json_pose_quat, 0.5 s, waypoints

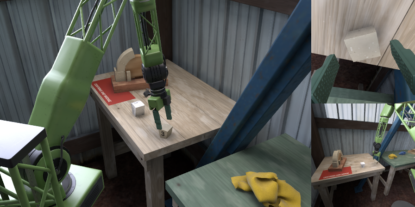R 586 -223 69, -4 -17 -98, 98 -22 0, 78. Base. Camera -512 -571 815, 82 29 -49, 31 -95 -4
{"arm": {"position": [0.586, -0.223, 0.069], "rotation": [0.055, 0.778, 0.622, -0.069], "gripper": 0.078}, "base": [0.000, 0.000, 0.000]}

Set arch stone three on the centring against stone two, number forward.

{"arm": {"position": [0.586, -0.224, 0.043], "rotation": [0.054, 0.778, 0.623, -0.065]}}
